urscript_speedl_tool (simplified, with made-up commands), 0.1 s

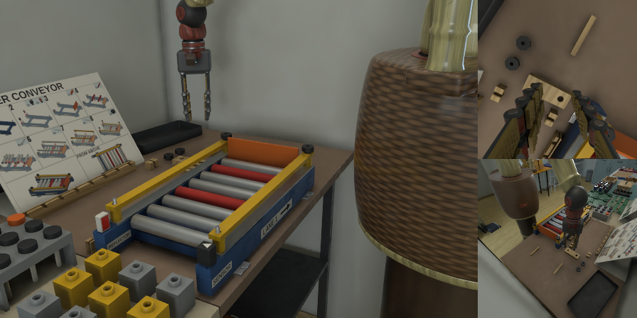R -127 332 1221, 0 100 -1, 100 0 3, 39. Base. Camera 487, -1 36 93, 100 2 0

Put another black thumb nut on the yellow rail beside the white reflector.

speedl(in_tool([0.139, -0.140, 0.082, 0.01, -0.01, 0.19]), a=5)
rq_move(180)
set_base([0.000, 0.000, 0.00])
